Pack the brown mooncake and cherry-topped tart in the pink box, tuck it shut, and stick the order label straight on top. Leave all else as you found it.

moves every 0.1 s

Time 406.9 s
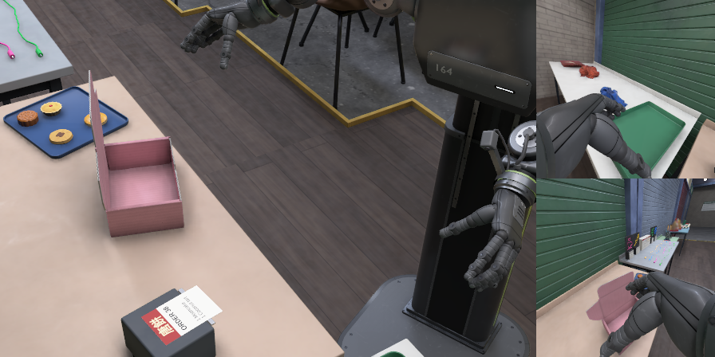C539 R472648523452574452430501571080t513490603i518589604m503590605r489590602l476588586e509584594 L567678429423562483484507599081t513510603i518411604m503411605r489410602l476412586e659628427

R501499501 L501499501
R501501501 L501501501
R501507501e499508499 L501507501e500508500
R501515501e500516499 L501515501e500516500
R501523501e499523499 L501523500e499524500
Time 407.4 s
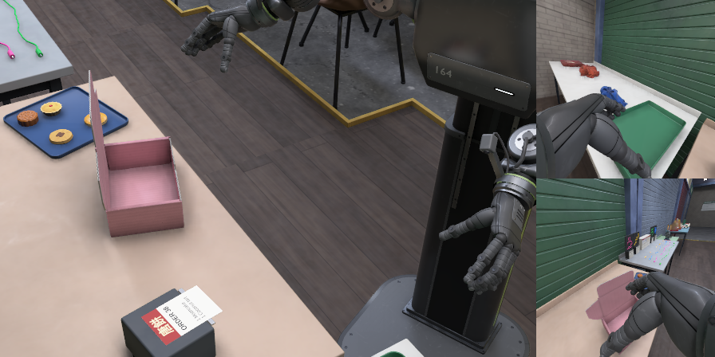C539 R472651523452574452430501571080t513490603i518589604m503590605r489590602l476588586e509586594 L567680429423562483484507599081t513510603i518411604m503411605r489410602l476412586e659630427

R501529500e497526497 L500529500e498528499
R501530501e497527497 L501530500e498529499
R501528501e498526498 L501528501e499527500
R501525501e500525499 L501525501e500525500
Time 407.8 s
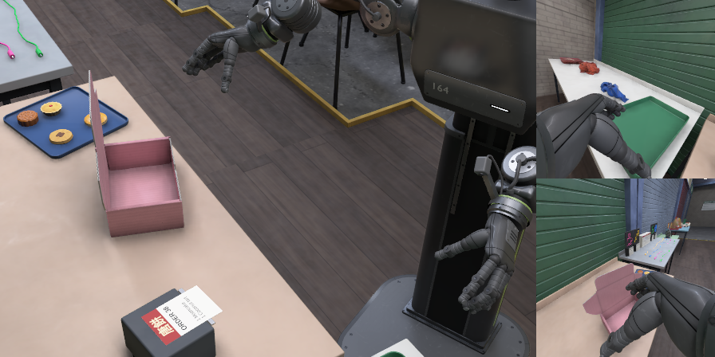C539 R472661523452574452430500571080t513490603i518589604m503590605r489590602l476588586e508596593 L567691429423562483484507599081t513510603i518411604m503411605r489410602l476412586e658640427

R501525501e500525499 L501525501e499526500
R501524501e500525499 L501524501e500525500
R501523501e500525499 L501524501e500525500
R501523501e500525499 L501523501e500525500
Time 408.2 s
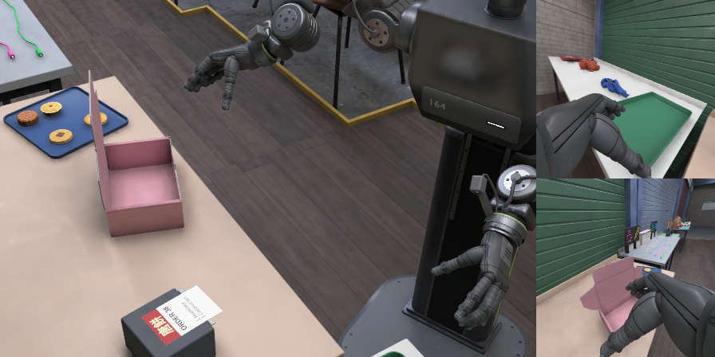C539 R472670523452574452430501571080t513490603i518589604m503590605r489590602l476588586e508605593 L567699429423562483484507599081t513510603i518411604m503411605r489410602l476412586e658649427

R501524501e500525499 L501524501e500525500
R501521501e501524500 L501521500e500523500
R501514500e503520502 L500515500e501517501
hold
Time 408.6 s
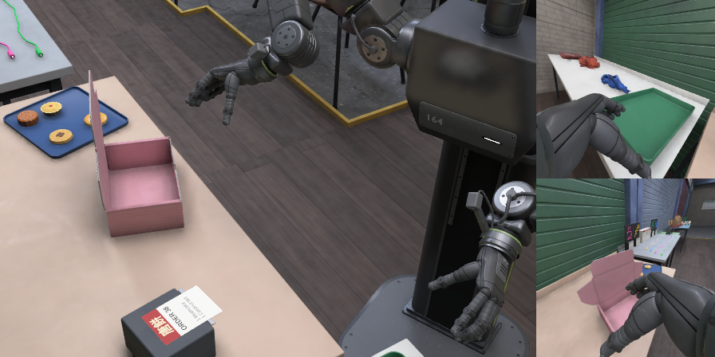C539 R472677523452574452430501571080t513490603i518589604m503590605r489590602l476588586e509613594 L567707429423562483484507599081t513510603i518411604m503411605r489410602l476412586e658657427

R501502501
L501499501
hold
hold
hold
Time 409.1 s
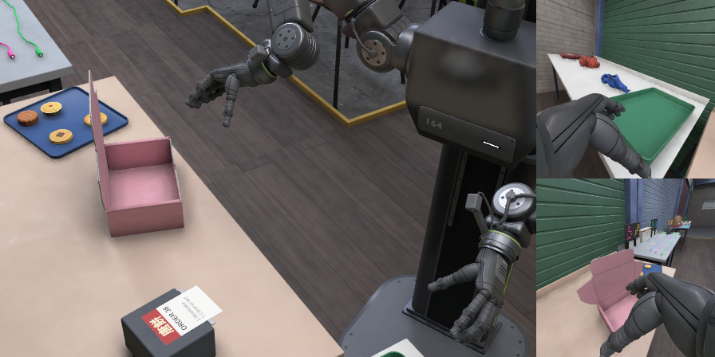C539 R472678523452574452430501571080t513490603i518589604m503590605r489590602l476588586e509614594 L567707429423562483484507599081t513510603i518411604m503411605r489410602l476412586e659657427

B501498498
B504492491
L500500501 B510483480
B515473468
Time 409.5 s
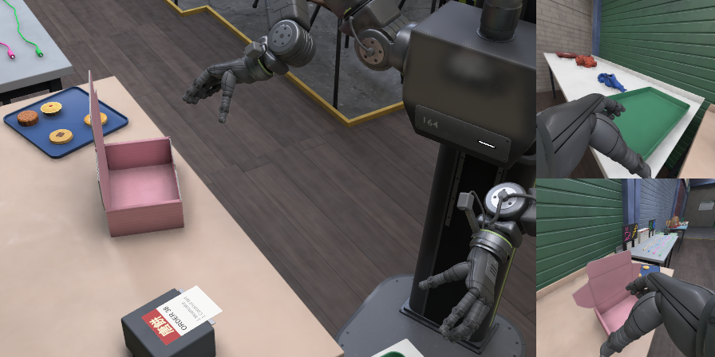C539 R469677528450574454432500573080t513490603i518589604m503590605r489590602l476588586e507614597 L561707430422561486487507599081t513510603i518411604m503411605r489410602l476412586e651657426

B520463457
B523454448
B526448441
B528445436
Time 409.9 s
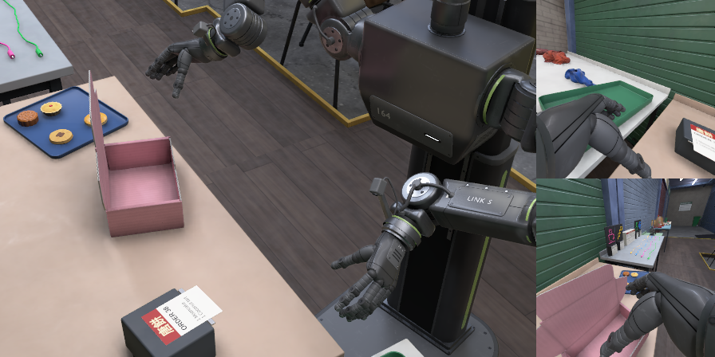C539 R445678554445574462444500583080t513490603i518589604m503590605r489590602l476588586e494614617 L522708444421562498502507600081t513510603i518411604m503411605r489410602l476412586e611657426

B529443433
B529442433
B528444436
B526448441
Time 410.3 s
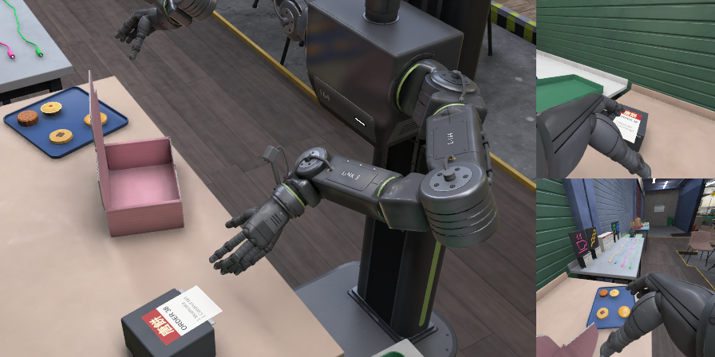C539 R422678594438574474461501592080t513490603i518589604m503590605r489590602l476588586e484614646 L475708471423562513522507597081t513510603i518411604m503411605r489410602l476412586e559657435

B523454447
B520461455
B516470465
B511480476
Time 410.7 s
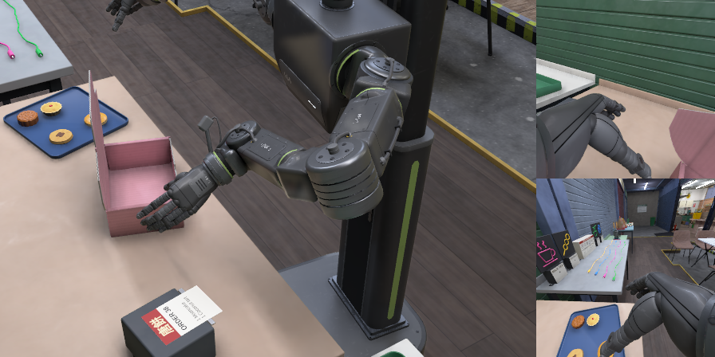C539 R411678625435574482475501597080t513490603i518589604m503590605r489590602l476588586e480614667 L446708495425562524536507593081t513510603i518411604m503411605r489410602l476412586e525657447

B505491489
hold
hold
hold
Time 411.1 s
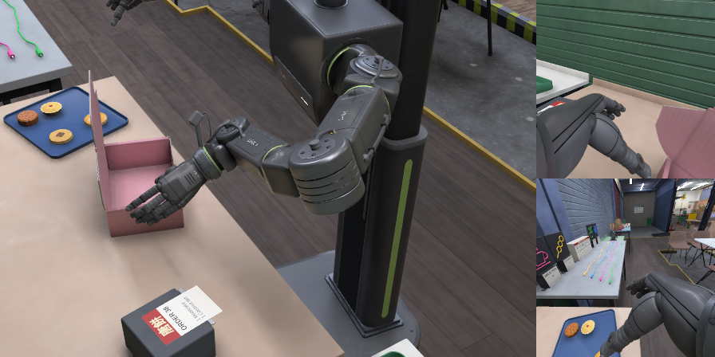C539 R411678628434574484476500597080t513490603i518589604m503590605r489590602l476588586e479614670 L444707498426562526537507592081t513510603i518411604m503411605r489410602l476412586e521657449

hold
hold
hold
hold
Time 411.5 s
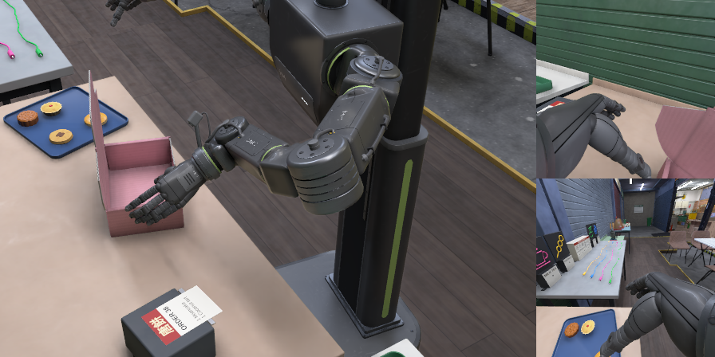C539 R410678628435574484476501597080t513490603i518589604m503590605r489590602l476588586e479614670 L443708498426562525537507592081t513510603i518411604m503411605r489410602l476412586e520657449

hold
hold
hold
R499500505496503500500t500501500i500499500m500499500r500499500l500499500e503496498 L501499501497503501500t500499500i500501500m500501500r500501500l500501500e505505498
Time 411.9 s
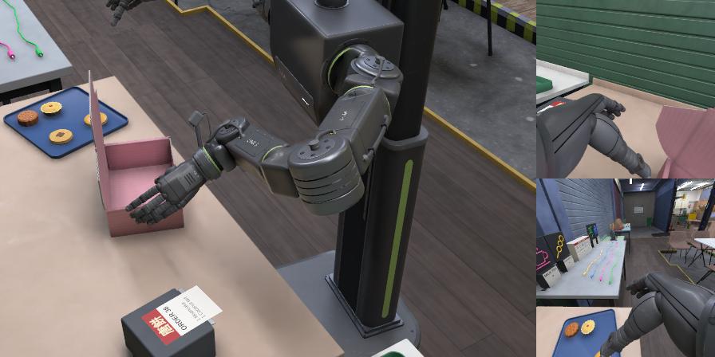C539 R411678628434574484476501597080t513490603i518589604m503590605r489590602l476588586e479614670 L443708498426562526537507592081t513510603i518411604m503411605r489410602l476412586e520657449

R497500509492507501500t500506501i500494501m500493500r500493500l500495503e507493496 L501497501495507501500t500494501i500506501m500507500r500507500l500505503e510510496
R494500516486513502500t500507501m500499500e510491496 L501496500491511502500t500489501i500511501m500512500r500512500l500508504e518514493
R492501522481518503500t500512503i500491502m500495501r500492500l500494503e510497502 L500495500487515502500t500485501i500514501m500512500r500512500e523517492
R489503528476523503500t500503500i500498500m500498500r500499500l500501500e510501506 L500493500483520503500t500491500i500508500r500506500l500505502e528514492
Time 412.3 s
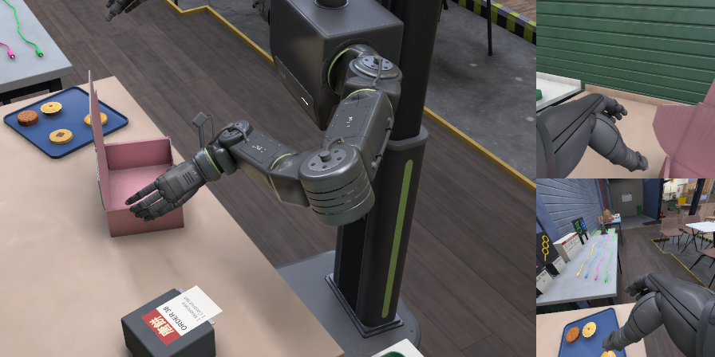C539 R408678633431570482489515598074t513497605i518582606m503586606r490582602l476583589e482612669 L443707499428563528548516586065t513500605i518422606m503421605r490421602l476419589e525662447

R487506531472526503500t500502500i500497500m500496500r500497500l500498501e508506510 L499492501480524504500t500490500i500504500m500502500r500505500l500506502e529506493
R486508533470528502500m500496499e506513515 L499491502478526505500t500498500m500502500r500502500l500506502e529499494
R486510532470529502500t500501500m500499500 L500491502478527505500t500494500i500502500r500504500e527494496
R487514530470529501500t500516501i500492501m500496500 L500491502477527504500t501484499i500509500m500505500
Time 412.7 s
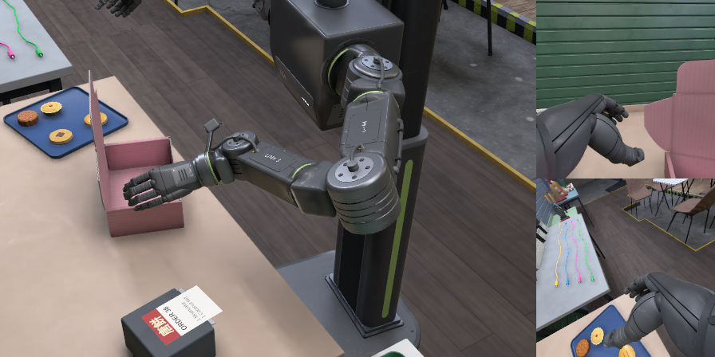C539 R403681644423561483519548586068t513499605i518579606m503581605r490580602l476581589e485616675 L443704499434568532569538561054t513492605i518427606m503425605r490425602l476426592e535662445

R487517528470529501500t500500499i500500499m500498500 L500491501477527504500t499500500i500499500m500501500
R487520525470529501500t500505500i500498500m500497500 L499490501477528504500t500506500i500499500m500502500
R487522522470529500500t500492499i500504499m500500499 L499490502478528504500
R488525519470529499500m500501500e494534518 L499490502477528504500
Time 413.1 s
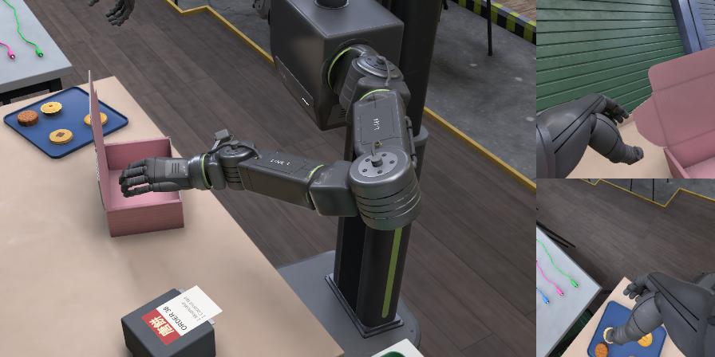C539 R398688653417555490543574551060t513505605i518577606m503579605r490580602l476581590e484626682 L442701500442574533581554522051t513492605i518428606m503428605r490427602l476426592e542660445

R488527516470528498500m500501500e493536516 L500491502477527504500
R487529512470528497500 L500491502477527504500
R486530508470528496500 L500491503478528504500
R485531503470529495500 L499490503478528504500
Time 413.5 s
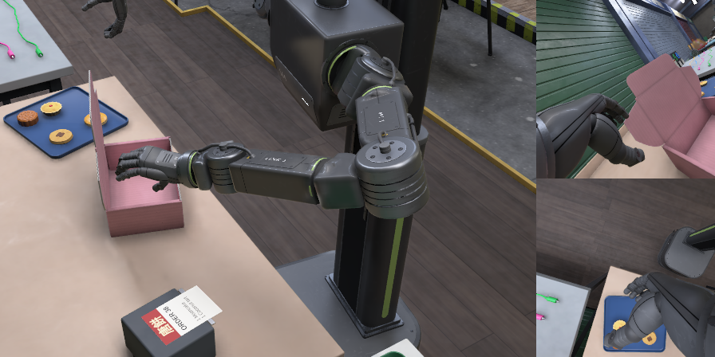C539 R393698658417556498555583503067t513500605i518579605m503580605r490580602l476581590e481639687 L442698501448580530578558479053t513493605i518428606m503428605r490427602l476426592e543655445

R484533499470529494500 L499490503478528504500
R483534494471529493500 L499490503477527504500
R482534489471528492500 L500491503477527504500
R480533484472528491500 L500491503477527504500
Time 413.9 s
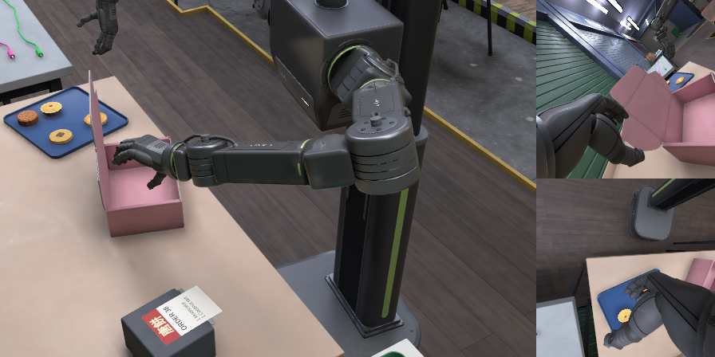C539 R386710657422563505554570454067t513500605i518579605m503580605r490580602l476581590e475655688 L441695502453585523561550439053t513493605i518428606m503428605r490427602l476426592e539645447

R479532479472528489500e479585488 L500491503477528504500e483485506
R477530474472529488500 L500491503477528504500e483493504
R475528467473529487500e472557471 L500492502477527504500e483499503
R472523460474528486500e469544466 L500492502477526504500e482497504
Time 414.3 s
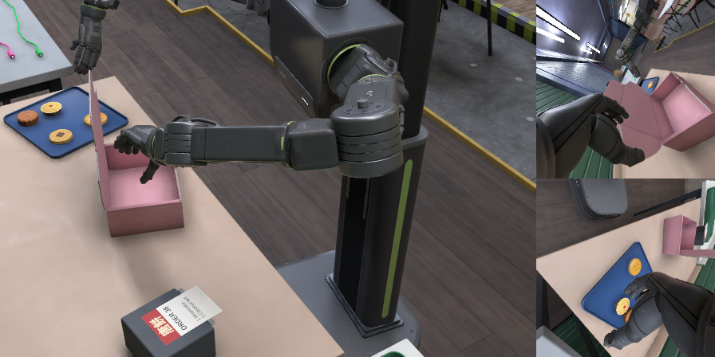C539 R378722649435576506539541417067t513500605i518579605m503580605r490580602l476581590e467682682 L441692503455588514533531411053t513493605i518428606m503428605r490427602l476426592e533642449

R470518457475528485500 L500492502478525503500e481492507
R469511457477526486500 L501493502481523503500e482489508
R471506460481523487500 L501494502484520503500
R477502468486518490500 L501494502487516502500
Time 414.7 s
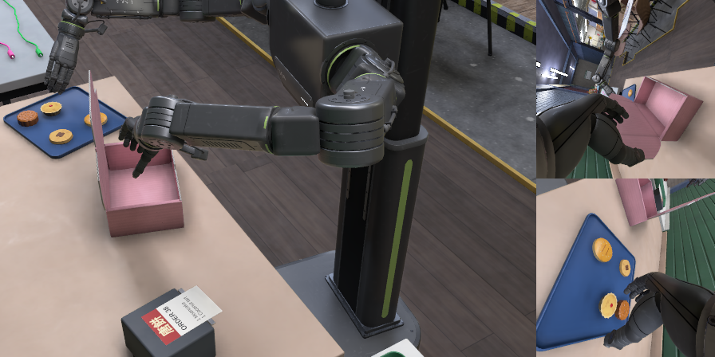C539 R368728634452588501514509401067t513500605i518579605m503580605r490580602l476581590e456692669 L441690503454589506505509400053t513493605i518428606m503428605r490427602l476426592e528638452

R484499477491513494500 L501496501490511502500
R492498488495507497500
R497498495 L502499500498503500500
hold
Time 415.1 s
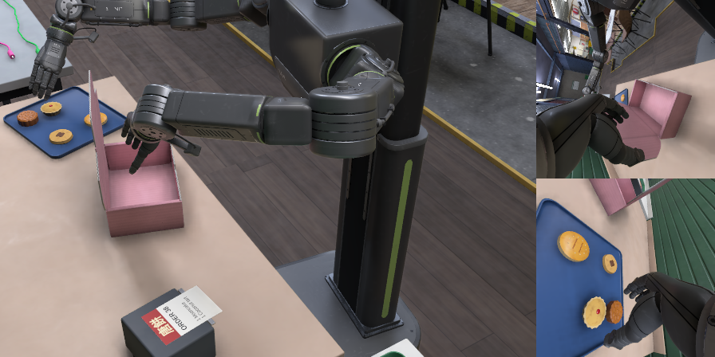C539 R364728628457590499503500400067t513500605i518579605m503580605r490580602l476581590e452694663 L441689503453588502494500400053t513493605i518428606m503428605r490427602l476426592e526636453

L501499500500500500500
hold
hold
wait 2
R502499500 L502499500
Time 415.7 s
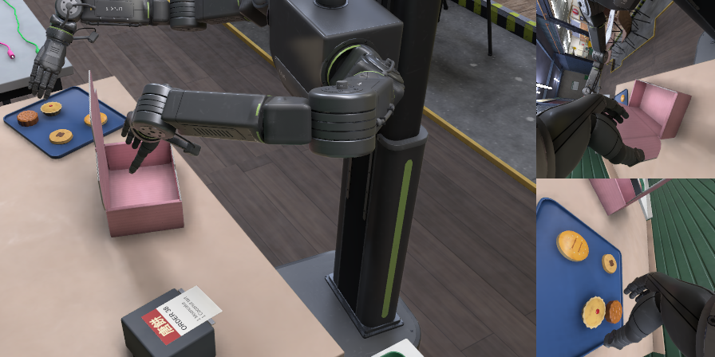C539 R363728628457590499503500400067t513500605i518579605m503580605r490580602l476581590e451694663 L441689503453588502494500400053t513493605i518428606m503428605r490427602l476426592e525636453

R503498500 L503499500
hold
hold
hold
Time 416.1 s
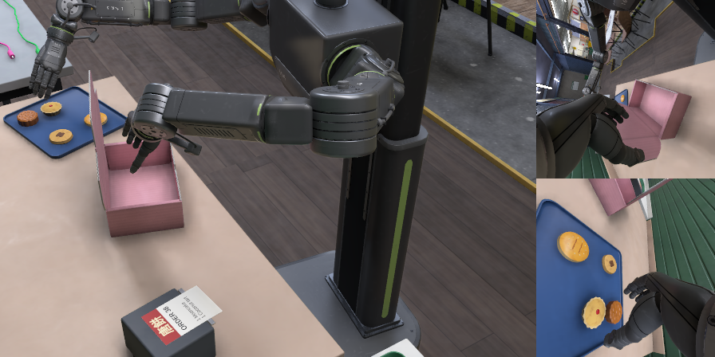C539 R364728628457590499503500400067t513500605i518579605m503580605r490580602l476581590e452694664 L441689503453588502494500400053t513493605i518428606m503428605r490427602l476426592e526636453

R501499500
hold
R500504500
R499513499
R499524498500501500500
R498534498
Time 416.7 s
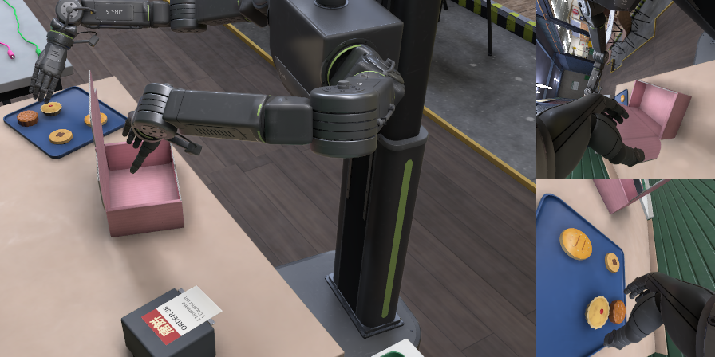C539 R363732628457590499503500400067t513500605i518579605m503580605r490580602l476581590e452695662 L441689503453588502494500400053t513493605i518428606m503428605r490427602l476426592e526636453

R498535499
R500531499
R501521500
hold
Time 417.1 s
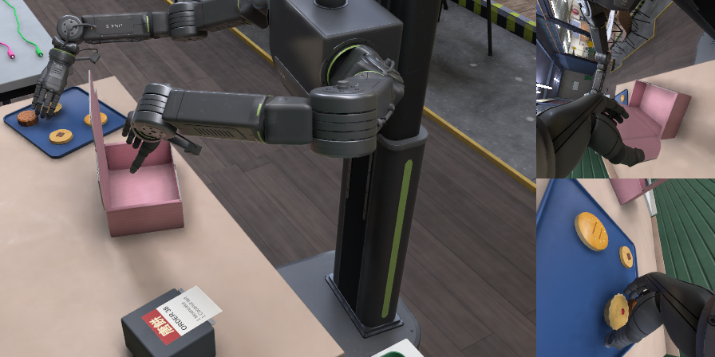C539 R362743628457590499502500400067t513500605i518579605m503580605r490580602l476581590e451699659 L441689503453588502494500400053t513493605i518428606m503428605r490427602l476426592e526636453

R501503500
hold
hold
Rt500502499i501496500m500497500r500497500l500498501
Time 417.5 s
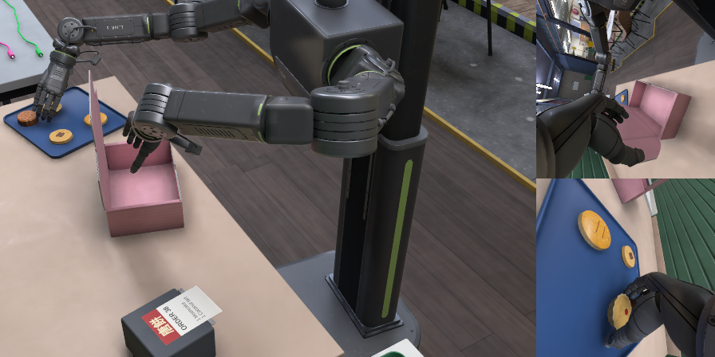C539 R363744628457590499502500400067t513500605i517579605m503580605r490580602l476581590e451699659 L441689503453588502494500400053t513493605i518428606m503428605r490427602l476426592e526636453

Rt500507500i501490500m500491500r500492500l500493502
Rt500512500i500486500m500488500r500488500l500489502
Rt500512500i500486500m500488500r500488500l500492501
Rt500503500i500497501m500501500r500495500l500495500
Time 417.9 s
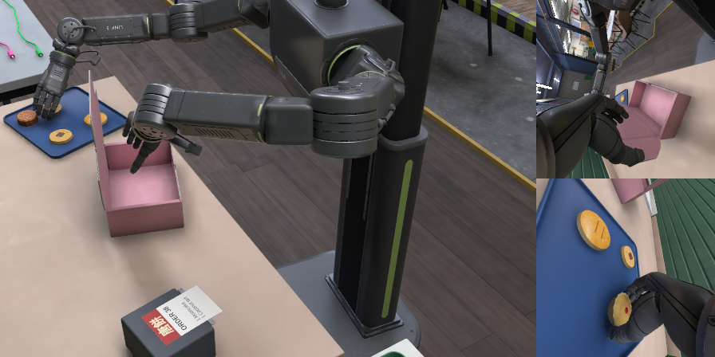C539 R362744628457590498502499400046t513510605i517569605m503568605r490568602l477570592e451699659 L441689503453588503494500400053t513493605i518428606m503428605r490427602l476426592e526636453

R501501501t500505500i501496501m500500499r500496500l500495500
R501499501i501497500m500499500
R502491500t500505500i501496500l500498500
R507481497t500504499i501495499m500497500r500497500l500498500
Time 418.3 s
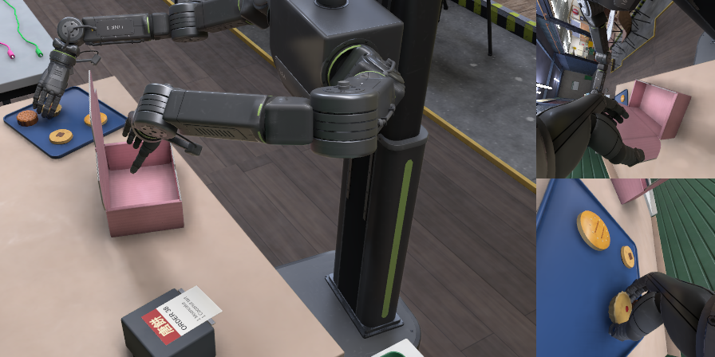C539 R363743628457590499502500400043t513512605i517568605m503569605r490565602l477566592e451699659 L441689503453588503494500400053t513493605i518428606m503428605r490427602l476426592e526636453

R522474488500498500500t500505500i500496500l500498500
R540474477500495500500i500496500m500497500r500497500l500498500
R556477468500493500500t500506500l500498500
R564481462500491500500
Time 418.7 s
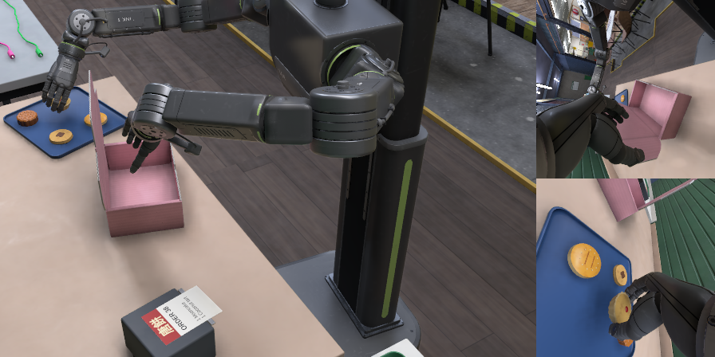C539 R373735621457590498506500400042t513513605i518566605m503567605r490561602l477563592e458697669 L441689503453588503494500400053t513493605i518428606m503428605r490427602l476426592e526636453

R568483460500491500500t501507499i500496500m500497500r500499500l500498500 L501500499
R568483459499490499500
R568483460499491499500
R568483460499491499500e512487514
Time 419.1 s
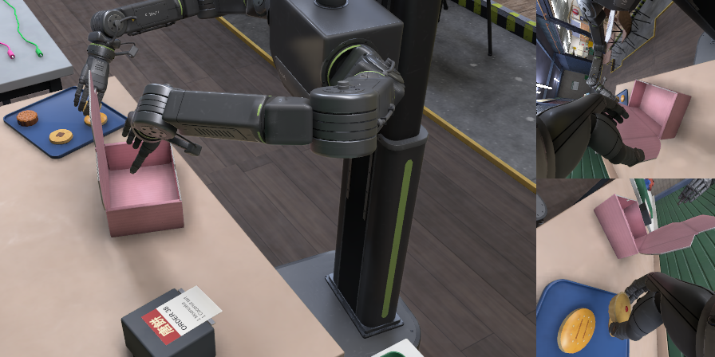C539 R396729607457590493517501401040t513514605i518566606m503567606r490560602l477562592e466690679 L441689503453588503494500400053t513493605i518428606m503428605r490427602l476426592e526636453

R568483458499491499500
R565484455499491499500
R555487447499491499500
R542491438499492499500
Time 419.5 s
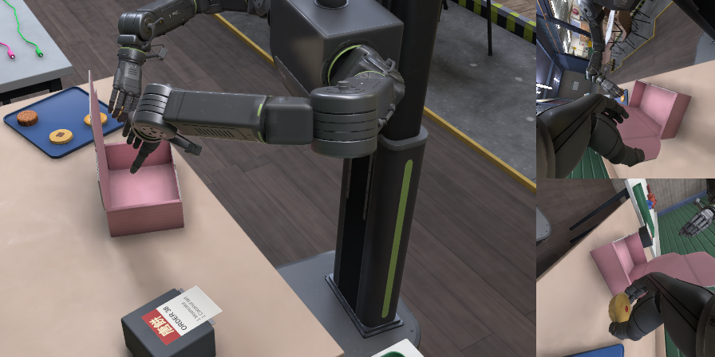C539 R418724591458590489527500404040t513514605i518566606m503567606r490560602l477562592e467690680 L441689503453588502494500400053t513493605i518428606m503428605r490427602l476426592e526636453

R529494429500494500500
R520496425500495500500t500503499m500498499
R517496422499495500500e463530430
R516497422499495500500t500505499e465518430
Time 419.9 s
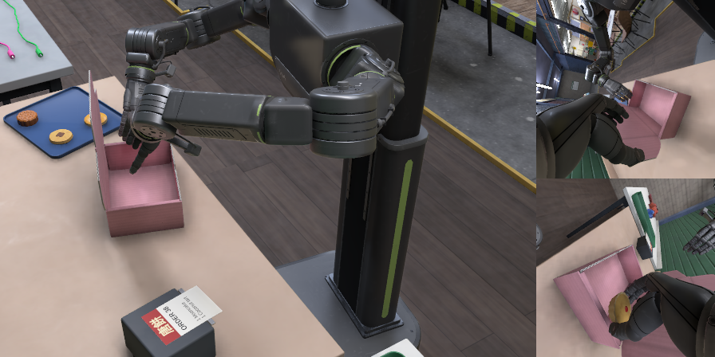C539 R426722565460590486533500406040t513513604i518565606m503566605r490560602l477562592e456705659 L441689503453588502495500400053t513493605i518428606m503428605r490427602l476426592e526636453

R516498423499495500500t500507500m500497500r500499500e467506432
R515502427499495500500i499496499e474503434
R512516443e488507450
R508531463500498501500
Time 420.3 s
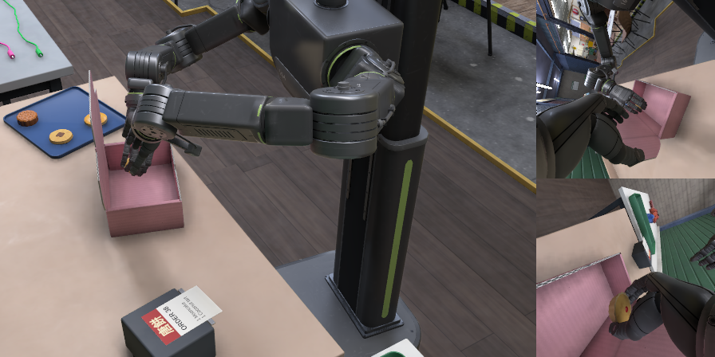C539 R431724540461591484538500408039t513514605i517565605m503566605r490560602l477562592e446708637 L441689503453588502495500400053t513493605i518428606m503428605r490427602l476426592e526636453

R504542482
R502545495499499500500e517522498
R501542500
R500534502
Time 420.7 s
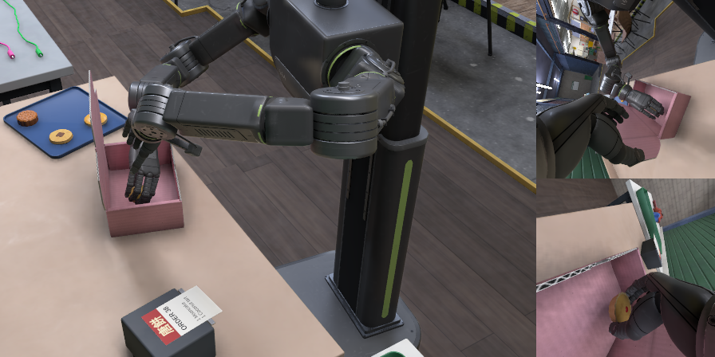C539 R432739535461590483540500408039t513514605i517565605m503566605r490559602l477562592e451715634 L441689503453588503494500400053t513493605i518428606m503428605r490427602l476426592e526636453

R500521501t500505499i500497500
Rt500504499m500498499
hold
hold
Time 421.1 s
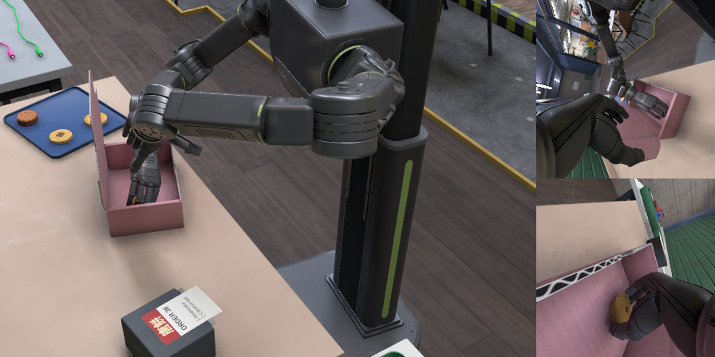C539 R432744535461590483540500408039t513513604i517565605m503566605r490559602l477562592e453717634 L441689503453588503494500400053t513493605i518428606m503428605r490427602l476426592e526636453

Rt500506500
Rt500504500i501498500
Rt500501500i500499500m500499500
Rt500499500i500501500m500501500r500501500l500501500
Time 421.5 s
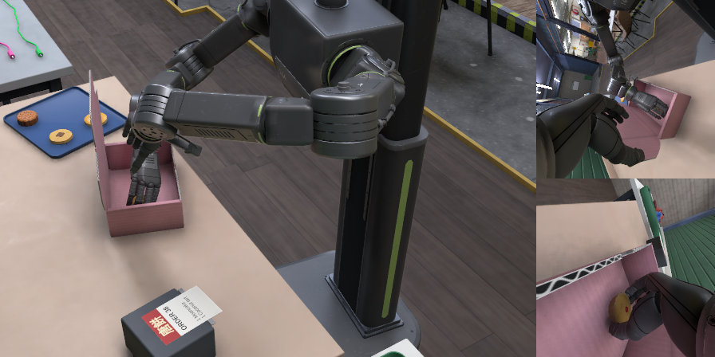C539 R432744535461590482540499408040t513513604i517565605m503566605r490559602l477562592e453717634 L441689503453588503494500400053t513493605i518428606m503428605r490427602l476426592e526636453

Rt500499500i500502500r500502500l500502500
Rt500498500i500502500m500502500r500503500l500503500
Rt500498500i500503500m500503500r500503500l500503500
Rt500494500i500507500m500506500r500507500l500507500
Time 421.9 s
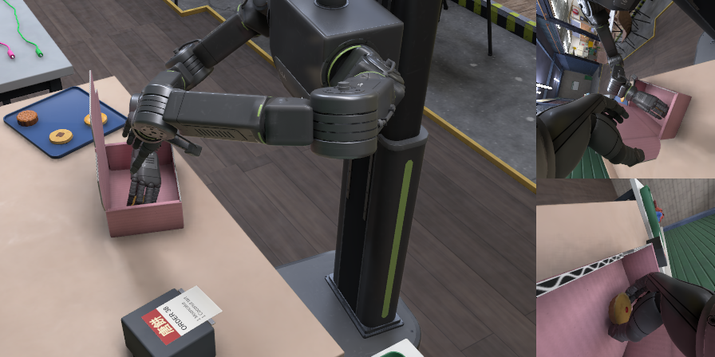C539 R432744535461590482540499408044t513511604i516567605m503568605r490562602l477564592e453717634 L441689503453588503494500400053t513493605i518428606m503428605r490427602l476426592e526636453

Rt500490500i501514500m500510500r500514500l500514499
Ri502515500r500514500
Ri502512499
Ri502506499l500502499
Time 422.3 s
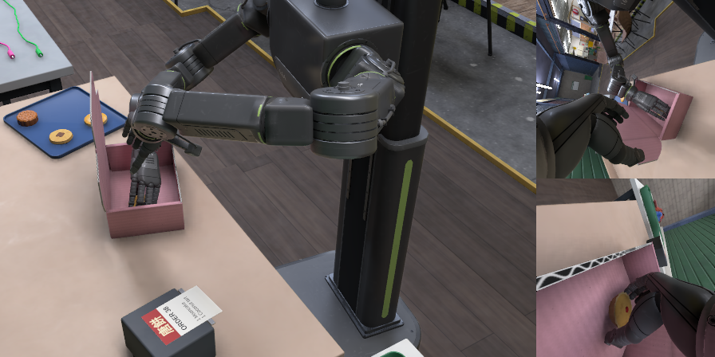C539 R432744535461590483540500408065t513501605i517581605m503577605r490577602l476578591e453717634 L441689503453588503494500400053t513493605i518428606m503428605r490427602l476426592e526636453

Ri502503499
R501498501i502500500
R501490501i501499500
R501478501i500497500l500503499
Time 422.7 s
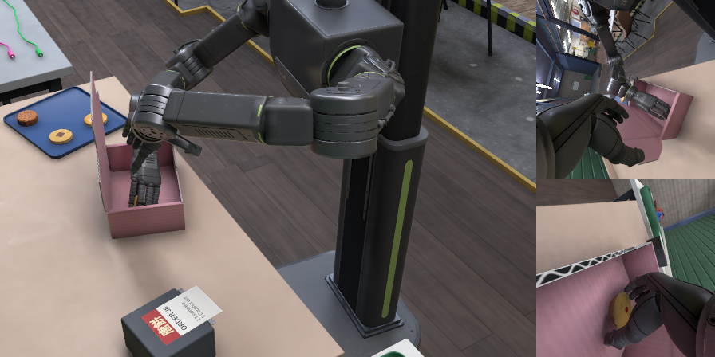C539 R432743535461590483540500408067t513500604i519583605m503578605r490578602l477576591e452716634 L441689503453588503494500400053t513493605i518428606m503428605r490427602l476426592e526636453

R500463501i499495501
R500453503i499496501
R496453517500502500500
R491461535500505500500
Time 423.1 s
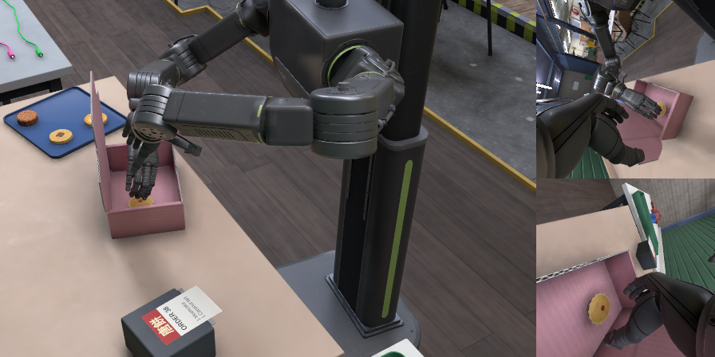C539 R431729536461590483539500408065t513500604i518578605m503578605r490578602l477579590e449712634 L441689503453588503494500400053t513493605i518428606m503428605r490427602l476426592e526636453

R487475554500507500500e501480547
R484488565500508500500
R482496571500509500500
R482499573500509500500
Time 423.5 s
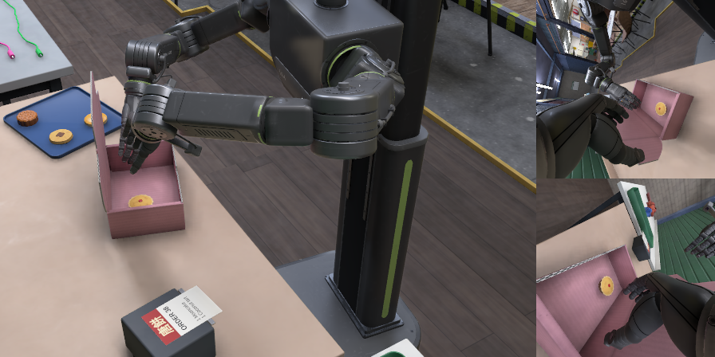C539 R426723557459590486530499405065t513500604i518578606m503578605r490578602l477579590e451705653 L441689503453588503494500400053t513493605i518428606m503428605r490427602l476426592e526637453

R482500573501509500500
R482500573501509501500
R480500573501509500500e533448559
R478500571501509500500
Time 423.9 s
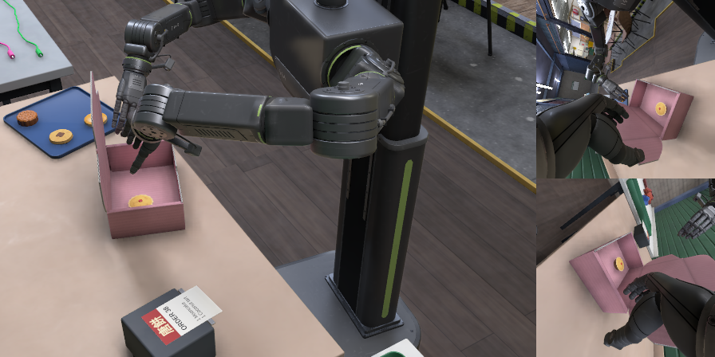C539 R420723583458590491520499402065t513500604i518578606m503578605r490578602l477579590e463692675 L441689503453588503494500400053t513493605i518428606m503428605r490427602l476426592e526637453

R466501562501510500500
R454502551501510501500
R441504538500510501500
R434506529500510501500
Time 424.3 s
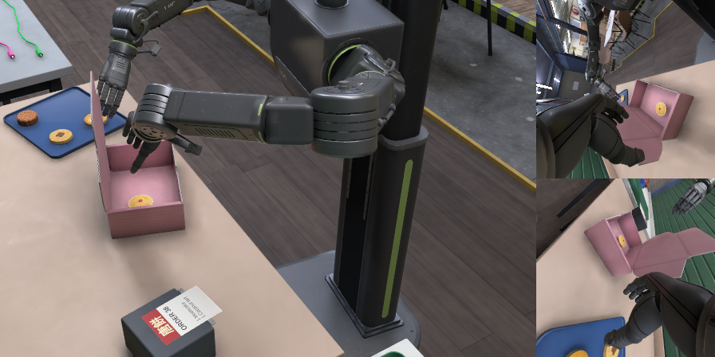C539 R405723602457590496508500400065t513500604i518578606m503578605r490578602l477579590e468681683 L441689503453588503494500400053t513493605i518428606m503428605r490427602l476426592e526636453

R430507523500510500500
R430507520501509500500
R430507518501509501500
R431507517501509501500
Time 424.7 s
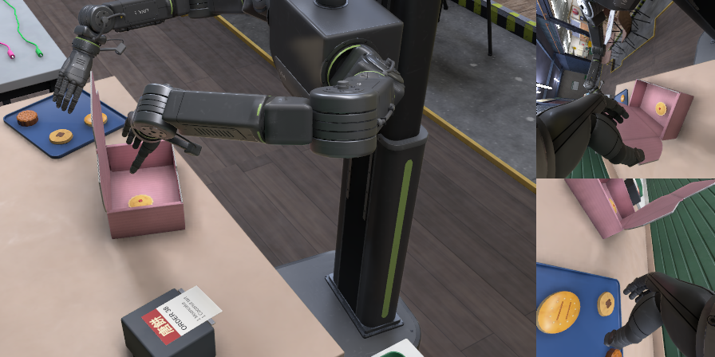C539 R380726611457590501497499400065t513500604i518578606m503578605r490578602l477579590e459691673 L441689503453588502495500400053t513493605i518428606m503428605r490427602l476426592e526636453

R434507516501509501500
R440506515501508501500
R453505511501507501500
R467503507501505501500
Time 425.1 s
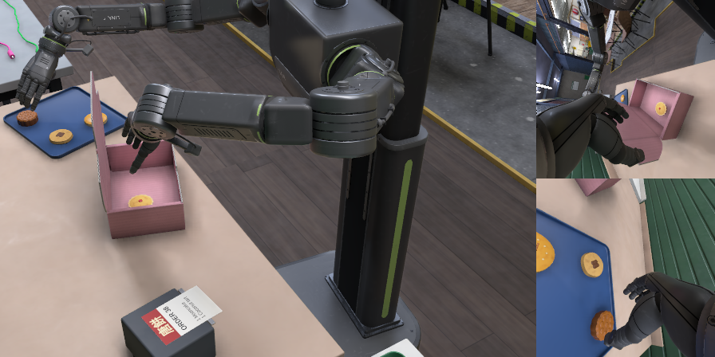C539 R358728617457590505487499401065t513500604i518578606m503578605r490578602l477579590e448694659 L441689503453588502495500400053t513493605i518428606m503428605r490427602l476426592e526636453

R482501503
hold
hold
hold
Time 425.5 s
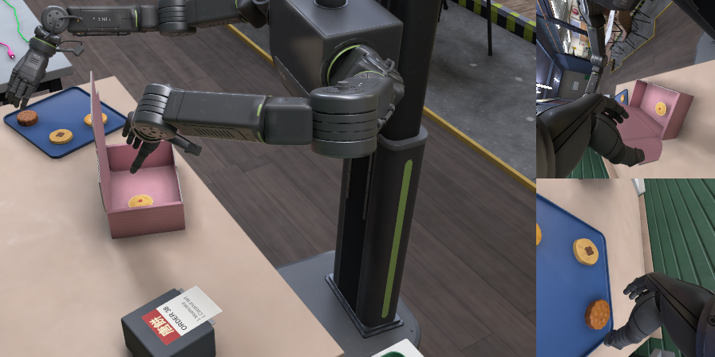C539 R353729619457590506485500401065t513500604i518578606m503578605r490578602l477579590e445693654 L441689503453588502494500400053t513493605i518428606m503428605r490427602l476426592e526636453

hold
hold
R501499499
hold
R501499499
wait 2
R498507499
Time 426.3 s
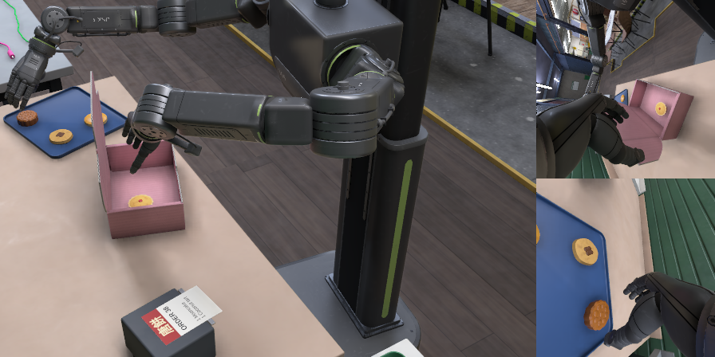C539 R353729618457590507485500401065t513500604i518578606m503578605r490578602l477579590e445693654 L441689503453588502494500400053t513493605i518428606m503428605r490427602l476426592e526636453

R495516499
R493526499500501500500
R494531499
R496529500
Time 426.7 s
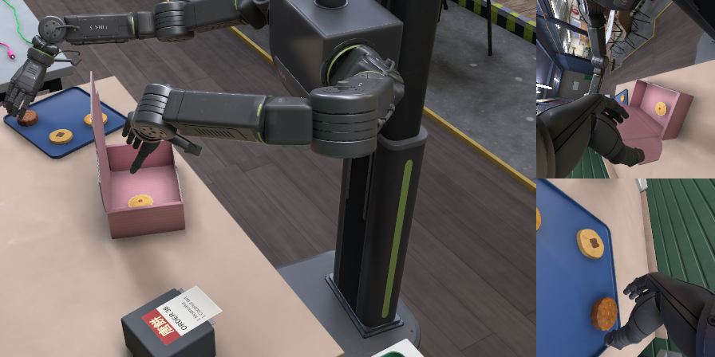C539 R350737618457590507484500401065t513500604i518578606m503578605r490578602l477579590e444695650 L441689503453588502494500400053t513493605i518428606m503428605r490427602l476426592e526636453

R499523500
R501514500
hold
hold
